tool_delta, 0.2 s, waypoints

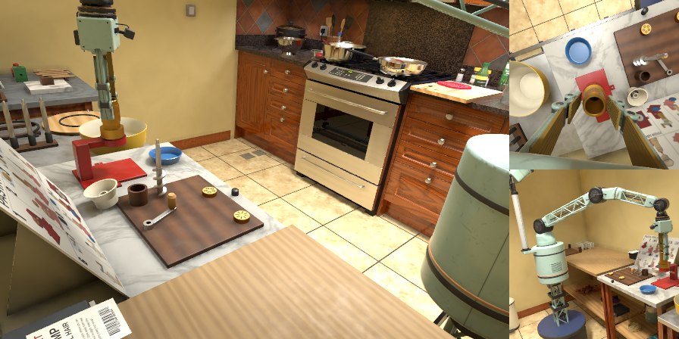R -400 305 965, 0 100 0, 21 0 -98, 65. Base. Camera 1299, 3 44 90, 100 -7 0

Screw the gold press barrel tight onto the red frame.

R500500500500500460500 B500500500
